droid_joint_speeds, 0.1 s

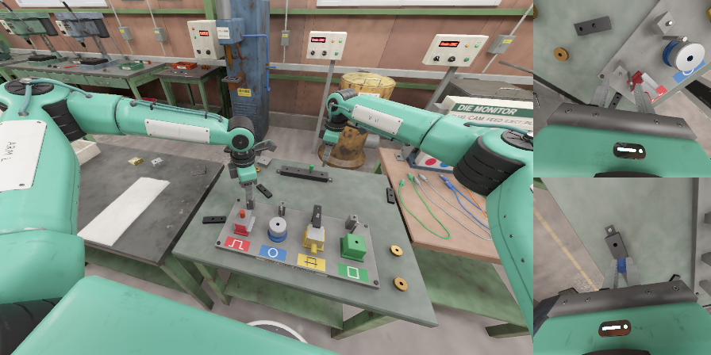R joints 97 13 -99 59 -81 87 -33, 742 -72 139, 0 1 -100, -98 20 0, 15. L joints 109 43 -111 117 99 -76 11, 507 179 123, -1 -1 -100, -85 -53 1, 46. Torso joints 583. Base. Camera 136 21 559, 70 17 -69, 24 -97 0

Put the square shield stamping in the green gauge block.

[0.13, 0.22, 0.06, 0.79, -0.02, -0.04, 0.29, 1.00, -0.20, -0.29, -0.01, -0.74, -0.03, -0.03, 0.17, 0.35, 0.001, 0.000, 0.000, 0.00]
